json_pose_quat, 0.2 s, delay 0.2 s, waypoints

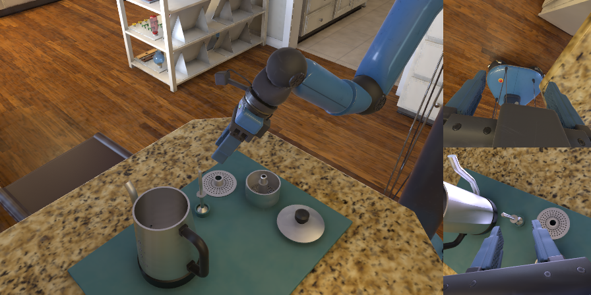R 539 -514 1102, 32 -45 -83, -92 -35 -17, 46. L 528 62 981, 0 0 -100, 0 -100 0, 94. Base. Camera 1061 -222 1629, -66 -37 -66, -48 88 -1
{"right": {"position": [0.539, -0.514, 1.102], "rotation": [0.091, 0.774, -0.563, 0.274], "gripper": 0.046}, "left": {"position": [0.528, 0.062, 0.981], "rotation": [0.000, -1.000, 0.000, 0.000], "gripper": 0.094}, "base": [0.000, 0.000, 0.000]}

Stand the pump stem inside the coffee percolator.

{"right": {"position": [0.566, -0.534, 1.118], "rotation": [0.129, 0.833, -0.445, 0.302]}, "left": {"position": [0.528, 0.062, 0.982]}}
